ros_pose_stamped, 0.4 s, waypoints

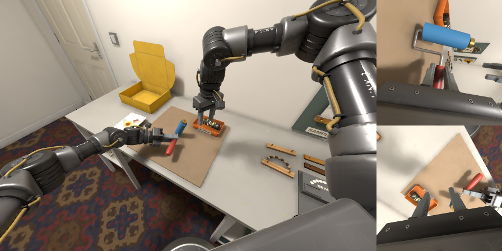R 529 -214 1024, 0 1 -100, -27 96 1, 46. L 589 -83 875, -7 -95 -32, -24 -29 92, 22. Base. Head -16 44. Camera 129 -23 1413, 69 -20 -69, -27 -96 0
right_pose: {position: {x: 0.5290, y: -0.2141, z: 1.0242}, orientation: {x: -0.136, y: 0.991, z: 0.003, w: 0.001}}
right_gripper: {position: 0.0463}
left_pose: {position: {x: 0.5888, y: -0.0830, z: 0.8755}, orientation: {x: 0.803, y: -0.120, z: 0.043, w: 0.583}}
left_gripper: {position: 0.0217}
base: {forward: 0.0000, left: 0.0000, turn_left: 0.000}
head: {pan: -0.277, tilt: 0.768}

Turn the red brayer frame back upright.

right_pose: {position: {x: 0.5045, y: -0.2320, z: 1.0293}, orientation: {x: -0.153, y: 0.988, z: 0.000, w: -0.002}}
left_pose: {position: {x: 0.6050, y: -0.0732, z: 0.8659}, orientation: {x: 0.856, y: -0.193, z: 0.093, w: 0.471}}
left_gripper: {position: 0.0000}
